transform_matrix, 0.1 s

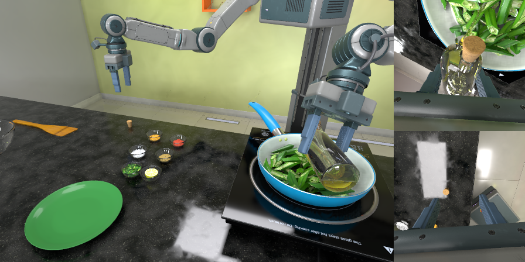R 753 -121 150, 0 -1 -100, -61 -79 0, 67. L 499 547 174, 51 26 -82, -80 49 -34, 53. Camera 861 798 431, -36 -80 -48, -91 41 -2
right matrix: 0.791 -0.612 0.004 0.753 -0.612 -0.791 -0.006 -0.121 0.007 0.003 -1.000 0.150; gripper: 0.067
left matrix: -0.315 -0.803 0.505 0.499 -0.835 0.488 0.255 0.547 -0.451 -0.342 -0.824 0.174; gripper: 0.053

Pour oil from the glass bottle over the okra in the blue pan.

right matrix: 0.791 -0.612 0.004 0.753 -0.612 -0.791 -0.006 -0.121 0.006 0.002 -1.000 0.150
left matrix: -0.314 -0.803 0.506 0.497 -0.834 0.488 0.256 0.543 -0.453 -0.342 -0.823 0.175; gripper: 0.043
